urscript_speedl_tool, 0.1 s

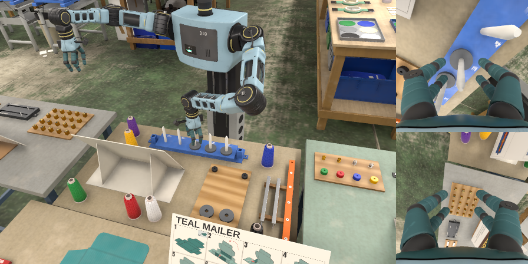R -605 558 1205, 0 100 0, -7 0 -100, 49, tips 19 -33 131, 19 33 131, -19 33 131, -19 -33 131. L -78 886 1025, 0 100 0, -30 0 95, 56, tips 19 36 131, 19 -36 131, -19 -37 131, -19 36 131. Base. Camera 968, -4 64 77, 100 7 0

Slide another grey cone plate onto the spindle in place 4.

speedl(in_tool([0.000, 0.000, 0.000, 0.00, 0.00, 0.00]), a=5) # right
rq_move(142) # right
set_thumb([0.000, 0.000, 0.000]) # right
set_index([0.000, 0.000, 0.000]) # right
set_middle([0.000, 0.000, 0.000]) # right
set_ring([0.000, 0.000, 0.000]) # right
speedl(in_tool([0.015, -0.032, -0.151, -0.01, 0.03, -0.10]), a=5) # left
rq_move(121) # left
set_thumb([0.000, 0.017, 0.000]) # left
set_index([0.000, -0.024, 0.000]) # left
set_middle([0.000, -0.013, 0.000]) # left
set_ring([0.000, 0.000, 0.000]) # left
set_base([0.000, 0.000, 0.00])
